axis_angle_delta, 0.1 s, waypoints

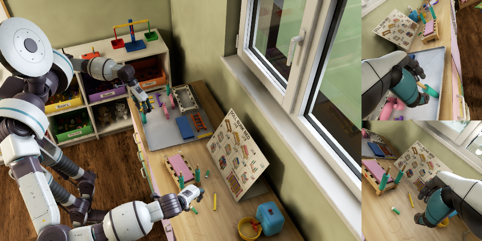R 779 -301 208, 11 14 -98, 61 77 18, 40, tips 22 27 153, 34 88 154, 9 88 154. L 437 404 123, 0 1 -100, -82 57 0, 42, tips 21 -27 153, 34 -89 154, 9 -90 154. Base. Camera 843 -1106 1564, -8 70 -71, 100 6 -5

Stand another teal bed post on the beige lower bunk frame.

right position: 0.0 0.0 0.0; gripper: 4.0; thumb: 0.0 0.0 0.0; index: 0.0 0.0 0.0; middle: 0.0 0.0 0.0
left position: 0.1 -0.1 -1.9; rotation: -0.03 -0.08 -1.00 4.8; gripper: 4.3; thumb: 0.0 0.0 0.0; middle: 0.0 0.0 0.0
base: 0.0 -0.1 0.0
